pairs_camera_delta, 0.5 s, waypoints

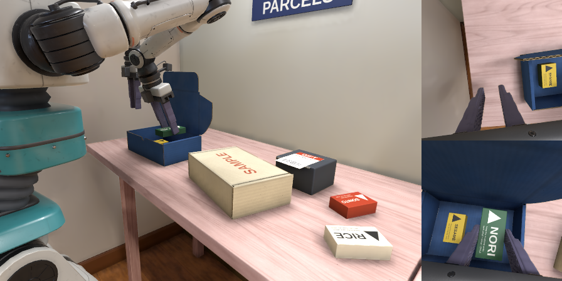R -144 -42 923, 26 84 48, 68 20 -71, 51. L -321 -149 1115, -1 96 27, 69 20 -69, 30. Base. Camera 1110, 1 -96 -27

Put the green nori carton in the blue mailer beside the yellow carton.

R: position x=-2 y=+75 z=+25 rotation rx=+0.6 ry=-0.8 rz=+0.1 grip=-1 | L: position x=+0 y=+0 z=+0 | base forward=+0 left=+0 turn_left=+0.0
